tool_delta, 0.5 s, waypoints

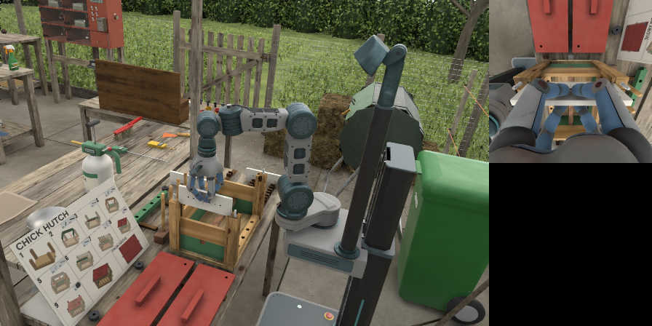R -81 675 1063, 0 100 0, -43 0 90, 15, tips 0 -16 156, 17 0 156, 0 18 156, -18 0 156. Base. Camera 950, 4 45 89, 100 -8 0

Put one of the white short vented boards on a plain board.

R500500524500500500485t499522487i467500476m497464474r536500475 B500500500
